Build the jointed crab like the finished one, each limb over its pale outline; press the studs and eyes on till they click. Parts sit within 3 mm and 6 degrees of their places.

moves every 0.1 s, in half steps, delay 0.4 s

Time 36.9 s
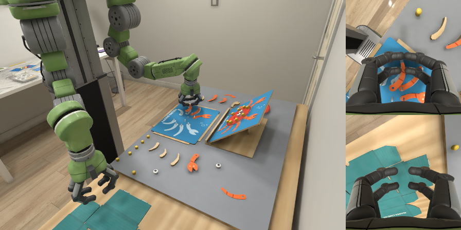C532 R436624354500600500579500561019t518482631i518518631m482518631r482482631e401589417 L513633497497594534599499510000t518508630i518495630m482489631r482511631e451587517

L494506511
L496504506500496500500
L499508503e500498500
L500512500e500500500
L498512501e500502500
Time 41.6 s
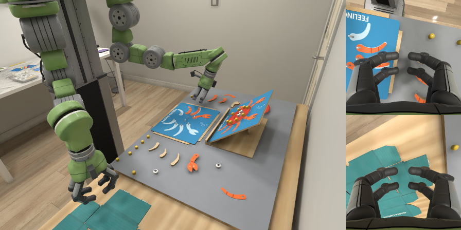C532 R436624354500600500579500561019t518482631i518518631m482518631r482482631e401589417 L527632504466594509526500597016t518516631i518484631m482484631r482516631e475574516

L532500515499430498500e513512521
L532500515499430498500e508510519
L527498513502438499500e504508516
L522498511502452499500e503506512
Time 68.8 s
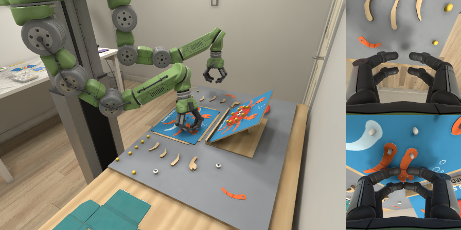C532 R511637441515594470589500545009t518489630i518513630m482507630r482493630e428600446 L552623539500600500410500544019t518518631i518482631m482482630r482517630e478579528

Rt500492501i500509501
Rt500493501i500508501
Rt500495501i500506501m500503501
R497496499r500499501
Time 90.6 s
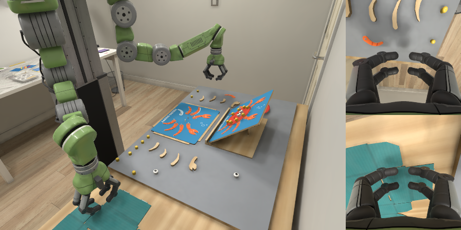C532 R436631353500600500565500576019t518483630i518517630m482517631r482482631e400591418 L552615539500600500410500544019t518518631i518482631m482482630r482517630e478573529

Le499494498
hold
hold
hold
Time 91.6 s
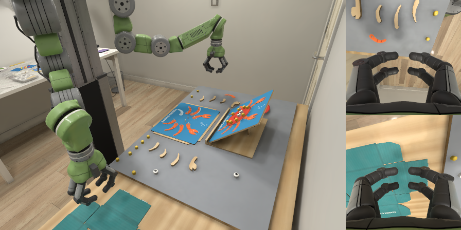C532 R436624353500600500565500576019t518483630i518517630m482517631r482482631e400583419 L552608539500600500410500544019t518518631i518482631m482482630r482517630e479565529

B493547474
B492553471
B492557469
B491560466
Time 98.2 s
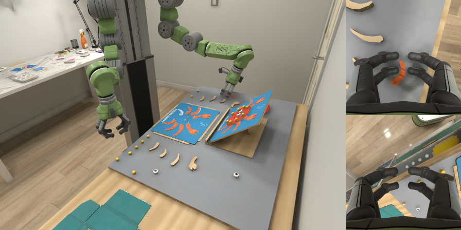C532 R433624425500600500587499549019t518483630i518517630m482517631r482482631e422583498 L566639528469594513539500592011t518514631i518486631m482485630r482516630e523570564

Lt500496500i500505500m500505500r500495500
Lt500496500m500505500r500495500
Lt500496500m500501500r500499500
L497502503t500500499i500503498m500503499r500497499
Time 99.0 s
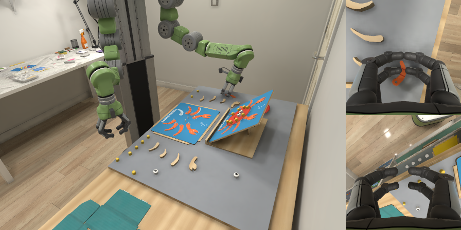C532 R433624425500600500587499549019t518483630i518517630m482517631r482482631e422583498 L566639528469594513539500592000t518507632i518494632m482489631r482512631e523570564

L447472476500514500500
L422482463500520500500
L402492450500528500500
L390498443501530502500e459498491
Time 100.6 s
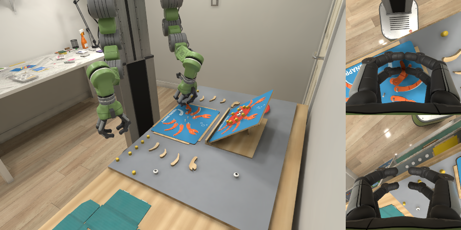C532 R433624425500600500587499549019t518483630i518517630m482517631r482482631e422583498 L502632495483594529586499552000t518508630i518495630m482489631r482512631e500568552

hold
L502500504
hold
L501500502
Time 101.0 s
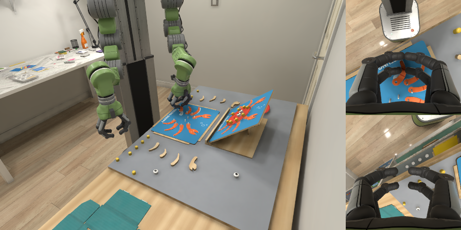C532 R433624425500600500587499549019t518483630i518517630m482517631r482482631e422583498 L498632493484594530587500549000t518508630i518495630m482489631r482512631e500569551

hold
hold
L501502502500504500500
L501506502501508502500
L501510502
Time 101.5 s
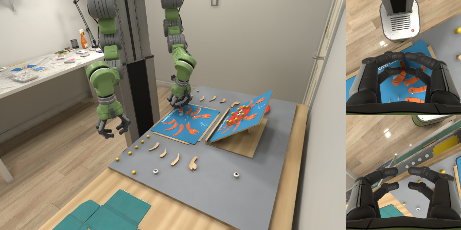C532 R433624425500600500587499549019t518483630i518517630m482517631r482482631e422583498 L498633493484594529587500549000t518508630i518495630m482489631r482512631e500569551

L501514502
L501514502
L501512502
L502508504
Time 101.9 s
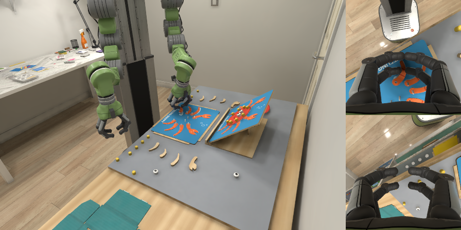C532 R433624425500600500587499549019t518483630i518517630m482517631r482482631e422583498 L498635492484594531589500546000t518508630i518495630m482489631r482512631e500569550

L502506504
hold
L499500503
hold
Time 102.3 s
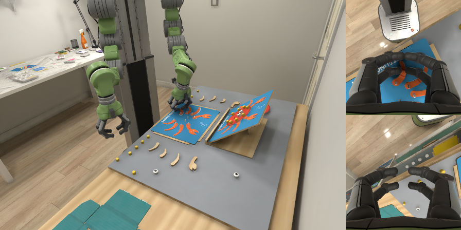C532 R433624425500600500587499549019t518483630i518517630m482517631r482482631e422583498 L498637492484594531589500546000t518508630i518495630m482490631r482512631e500570550

hold
Lt500499500i500502499m500503499r500497499
Lt500511509i500490509m500492508r500508508
Lt500534517i500461518m500465517r500534517
Lt500555515i500440515m500444515r500554515
Lt500547507i500448507m500444511r500555511
Lt500530500i500467499m500443501r500556502
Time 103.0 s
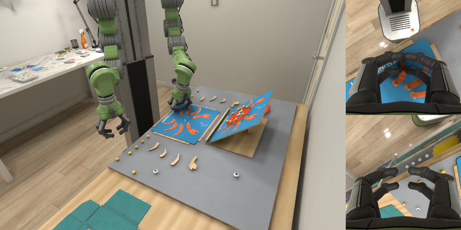C532 R433624425500600500587499549019t518483630i518517630m482517631r482482631e422583498 L498637492484594530589500546000t518508631i518495630m482490631r482512631e500571550

L502530514m500448491r500555492
Lm500473492r500553489
L509532518m500501500r500551487
Lm500513505r500526488
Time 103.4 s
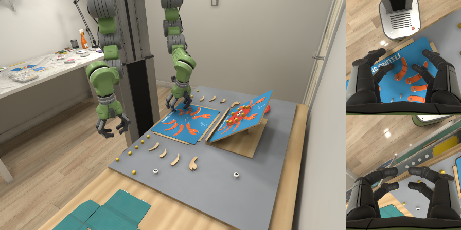C532 R433624426501600500587499549019t518483630i518517630m482517631r482482631e422583498 L498633491485595527589501546106t518562647i518440648m482454648r482538647e500569550

L506508508m500520508r500507496
L500498506m500524509r500497502
L500488506m500526509r500490505
L504476505503502497500m500525508r500481509
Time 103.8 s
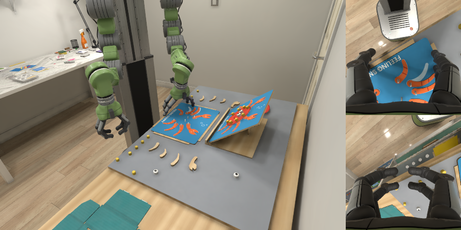C532 R433625425500600500587499549019t518483630i518517630m482517631r482482631e422583498 L498636492485594530589500545120t518568647i518432647m482413639r482591638e500570550

L512468504501504497500m500520505r500480508
L522464502499506498500m500507502r500484506
L533470502499510498500m500493499
L545482499497514497500m500489498
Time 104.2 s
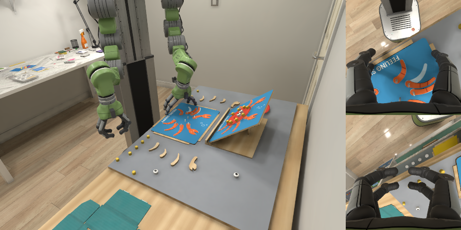C532 R433624425501600500587499549019t518483630i518517630m482517631r482482631e422583498 L499634492484594530589501545121t518569647i518432647m482434647r482585640e500569550

L555492497495516498500r500498501
L559498495495518498500m500495498
L559500497495518498500
L559500497494518496500
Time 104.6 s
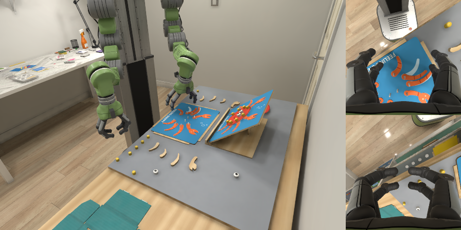C532 R433624425500600500587499549019t518483630i518517630m482517631r482482631e422583498 L506628492487595529592501539120t518568647i518432647m482437648r482570646e501565550

L559500497494518496500
L559500497493518499500
L559500497493518499500
L558500498493518499500e517492495
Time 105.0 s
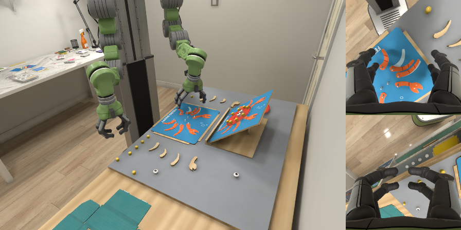C532 R433624425500600500587499549019t518483630i518517630m482517631r482482631e422583498 L518628491492596527596501526120t518568647i518432647m482432647r482569647e505564549

L558500498495518498500e517492495
L558500498493518499500e519496494
L559500497493518499500e519498494
L559500497493518499500e521498494
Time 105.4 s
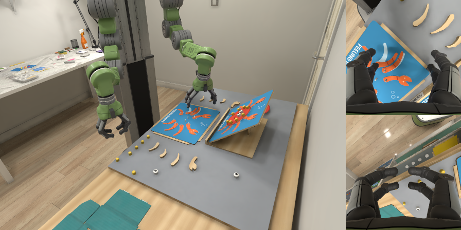C532 R433624425500600500587499549019t518483630i518517630m482517631r482482631e422583498 L530628489496597524599501515120t518568647i518432647m482432647r482569647e508563548

L559500497493518499500e521496494
L558500498493518499500
L558498498494518500500
L558500498494518500500
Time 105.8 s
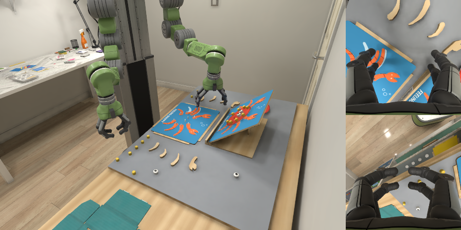C532 R433624425500600500587499549019t518483630i518517630m482517631r482482631e422583498 L543628488499598520600501501120t518568647i518432647m482432647r482569647e513562547

L559500497493518499500
L559500497493518499500
L558498498494518500500
L557500496494518500500
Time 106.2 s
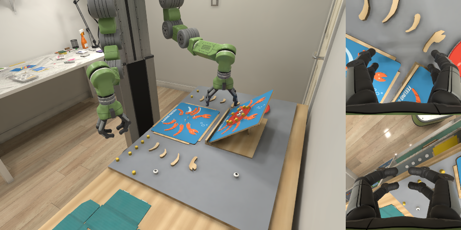C532 R433624425500600500587499549019t518483630i518517630m482517631r482482631e422583498 L555628487501599515599501487120t518568647i518432647m482432647r482569647e518561545

L559500495494518500500
L559498497494518500500
L559498497492518501500
L558500498493518503500e539494489
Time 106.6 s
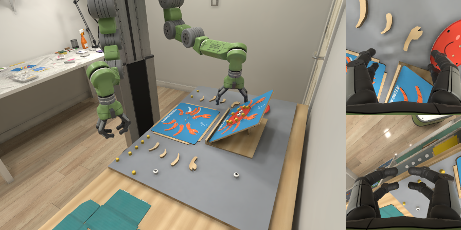C532 R433624425500600500587499549019t518483630i518517630m482517631r482482631e422583498 L568629486502599511597501474120t518568647i518432647m482432647r482569647e524559543

Re501502497 L558500498494518502500e540496486
L559500497494518500500
L557498496494516500500
L547498498494514502500
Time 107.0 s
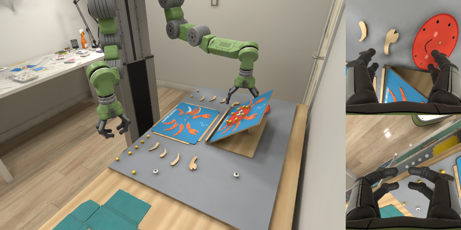C532 R433624425500600500587499549019t518483630i518517630m482517631r482482631e422583498 L581629485502600506592501461120t518568647i518432647m482432647r482569647e532557540

L537498500496512502500
L526498500497508499500
L513498501497504499500
L505498502
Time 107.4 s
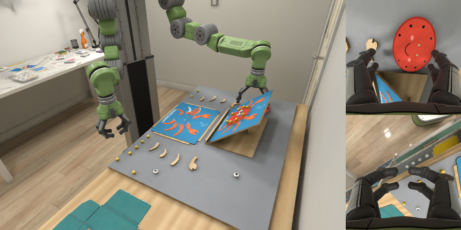C532 R433624425500600500587500549019t518483630i518517630m482517631r482482631e422583498 L593629483500600502586501449120t518568647i518432647m482432647r482569647e541554537

hold
L499498503500500500500
hold
hold
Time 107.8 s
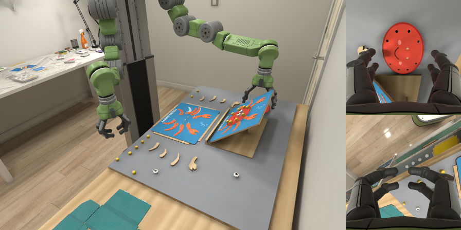C532 R433624425500600500587500549019t518483630i518517630m482517631r482482631e422583498 L598629483500600500583500445120t518568647i518432647m482432647r482569647e544552536

L498508505500496500500
L497518510500494500500
L497526508
L498526505499498498500
L499522503
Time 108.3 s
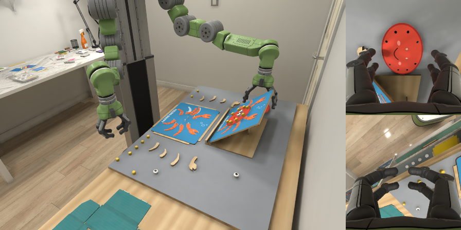C532 R433624425500600500587499549019t518483630i518517630m482517631r482482631e422583498 L599629483500600500584500445120t518568647i518432647m482432647r482569647e544553536

L498516501
hold
L497500503
hold
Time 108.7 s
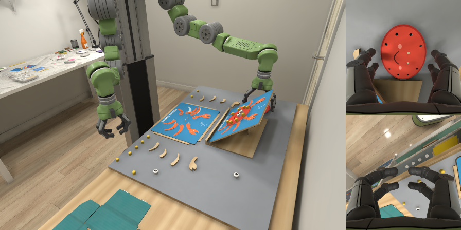C532 R433624425500600500587500549019t518483630i518517630m482517631r482482631e422583498 L598636484500600500585500448120t518568647i518432647m482432647r482569647e544555537

hold
L499500503
L499502503
hold
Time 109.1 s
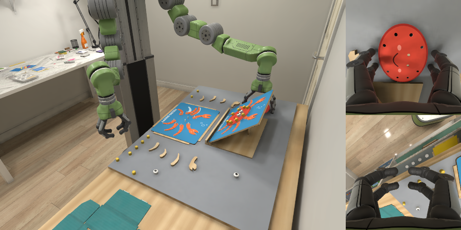C532 R433624425500600500587499549019t518483630i518517630m482517631r482482631e422583498 L598637484500600500585500448120t518568647i518432647m482432647r482569647e544556537

hold
Lt500494500i500506500m500506500r500494500
Lt500488500i500511500m500512500r500489500
Lt500488500i500512500m500513500r500488500
Lt500491500i500512500m500512500r500489500
Lt500496500i500506500m500501500r500495500
Lt500503501i500505501m500506501r500495501
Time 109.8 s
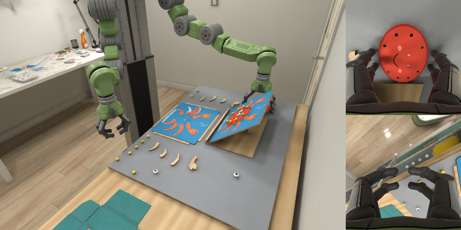C532 R433624425500600500587499549019t518483630i518517630m482517631r482482631e422583498 L598636484500600500585500448108t518561647i518437646m482438646r482562647e544556537

Lt500501501i500508502m500509502r500492502
hold
L499498503
L499490503
Re501498497 L496478506i500506501m500507501e494508507
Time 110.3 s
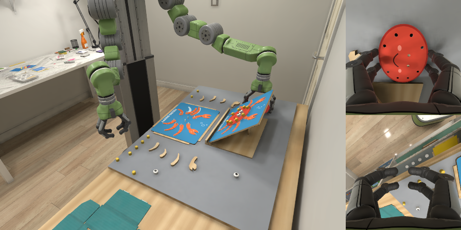C532 R433624425500600500587499549019t518483630i518517630m482517631r482482631e422583498 L598636484500600500585500448103t518560647i518441646m482441646r482560646e544556537

L489464515
L475458530m500506501
L458458545
L430468557
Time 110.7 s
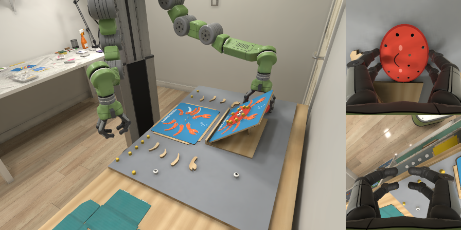C532 R434624425500600500587500549019t518483630i518517630m482517631r482482631e422583498 L598634485500600500585500448102t518561647i518443647m482442647r482561647e543556537

L404482561501500502500i500505501
L382492549
L372498526
L366500501
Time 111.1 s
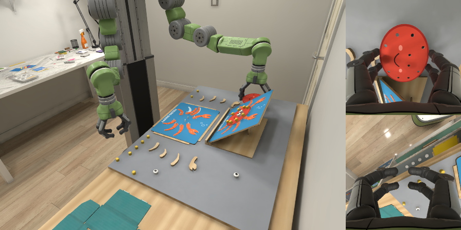C532 R433624425500600500587499549019t518483630i518517630m482517631r482482631e422583498 L587626494501600499585499448102t518561647i518443647m482442647r482561647e533561547

L369502480
L371502464
L374502452
L377502442
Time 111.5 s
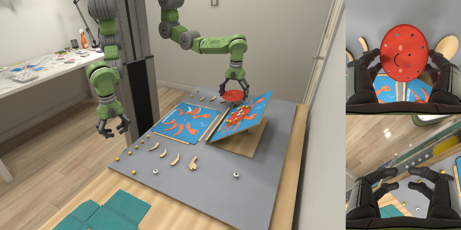C532 R433624425500600500587499549019t518483630i518517630m482517631r482482631e422583498 L563625499501600499585499448102t518561647i518442647m482442647r482561647e515567560

L381502436
L385504430
L387508425
L400510431
